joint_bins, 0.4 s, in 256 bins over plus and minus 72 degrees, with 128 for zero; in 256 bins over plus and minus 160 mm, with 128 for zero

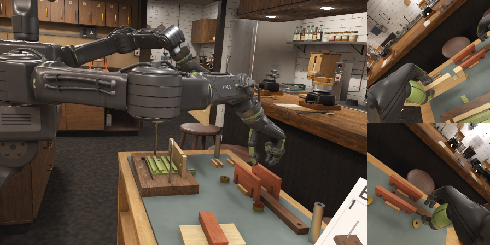R joints 92 43 -92 81 66 -60 45, 638 -238 146, 0 0 -100, 100 0 0, 27, tips 15 26 125, 24 68 125, 6 68 125, -10 41 66, -22 39 59. L joints 111 24 -96 96 74 -79 73, 544 44 267, 1 0 -100, -100 1 -1, 7, tips 15 -34 124, 23 -56 126, 6 -56 125, -10 -43 56, -22 -42 51. Torso joints 425. Base. Camera 179 -949 422, 29 93 -22, 96 -29 7

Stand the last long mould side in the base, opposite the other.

128 128 128 128 128 128 128 73 128 128 128 128 128 128 128 128 128 128 128 128 128 128 128 135 128 133 161 133 115 157 0 128 128 128 128 128 128 128 128 128 128 128 128 128 128 128 129 128 128 128
